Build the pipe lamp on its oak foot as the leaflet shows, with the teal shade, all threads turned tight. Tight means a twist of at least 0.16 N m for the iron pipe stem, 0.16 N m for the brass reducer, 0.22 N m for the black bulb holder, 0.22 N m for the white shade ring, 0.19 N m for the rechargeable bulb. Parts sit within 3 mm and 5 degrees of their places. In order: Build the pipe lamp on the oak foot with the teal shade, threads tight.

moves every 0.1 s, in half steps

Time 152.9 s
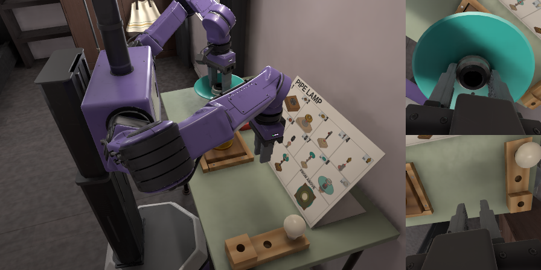C541 R535643385500600500530500404022e482576322 L509628452500600500557500418051e485578532

L500502500500628500500
L500500500500602500500
L500500500500558500500
hold
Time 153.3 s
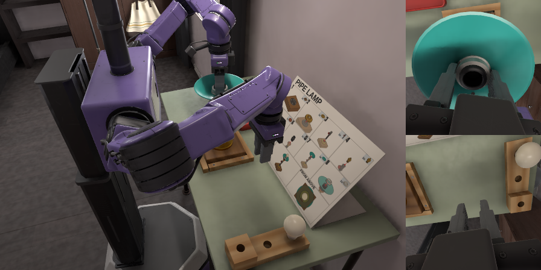C541 R535643385500600500530500404022e482576322 L509628452500600500494500400051e485578532

hold
hold
L500500500500494500515
L500500500500482500500
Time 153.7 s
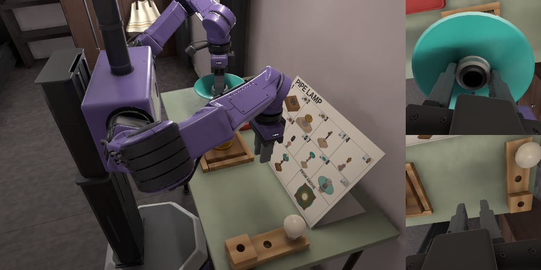C541 R535643385500600500530500404022e482576322 L509628452500600500495500400065e485578532

L500500500500448500500
L500500500500414500500e503508503
L500500500500388500500
L500500500500378500500
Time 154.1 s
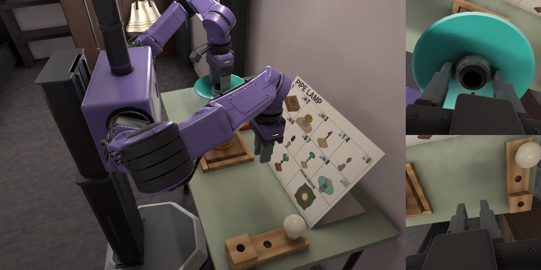C541 R535643385500600500530500404022e481576322 L509628452500600500551500414066e486579532

L500500500500374500500
L498500501500372500500
L498500501500372500500
L500500500500372500500
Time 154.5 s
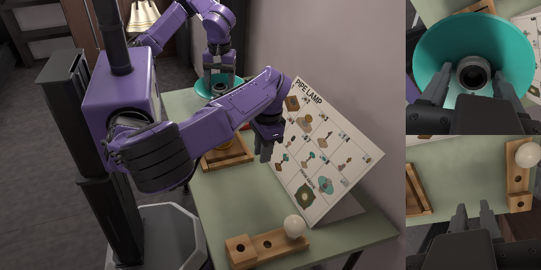C541 R535643385500600500530500404022e481576322 L509628452500600500598500481066e486579532

L500500500500372500500
L500500500500372500500
L500500500500372500500
L500500500500372500500
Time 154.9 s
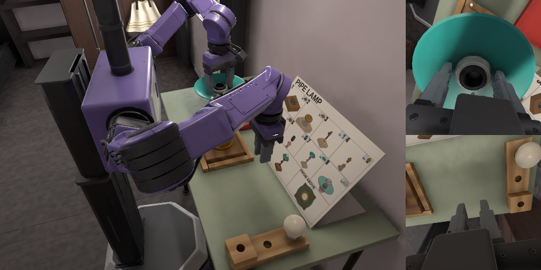C541 R535643385500600500530500404022e481576322 L509628452500600500579500562066e486579532

L500498500500372500500
L500498500500372500500e504506500
L500500500502372499500
L498500501502372499500
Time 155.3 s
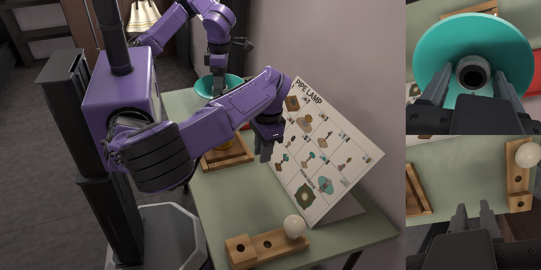C541 R535643385500600500530500404022e481576322 L509628452500600500505500600066e486580532

L498500501500372500500
L500500500500372500500
L500500500500372500500
L500500500500372500500
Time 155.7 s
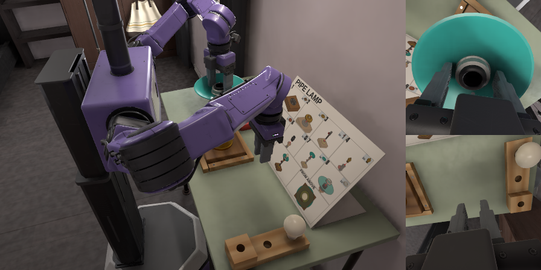C541 R535643386500600500530500404022e481576322 L509628452500600500428500569066e487580532

L500500500500372500500
L500500500500372500500
L500500500500372500500
L500500500500380500500e506508499
